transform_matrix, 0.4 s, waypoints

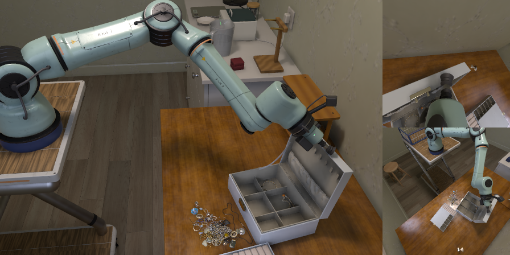R 1063 -243 234, 71 -38 -59, -10 -89 45, 0. Camera 646 -889 840, 7 79 -61, 100 -9 0
matrix: 0.697 -0.096 0.711 1.063 0.263 -0.888 -0.378 -0.243 0.667 0.450 -0.593 0.234; gripper: 0.000

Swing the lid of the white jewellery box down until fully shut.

matrix: 0.702 -0.102 0.705 1.015 0.124 -0.957 -0.262 -0.254 0.701 0.272 -0.659 0.232
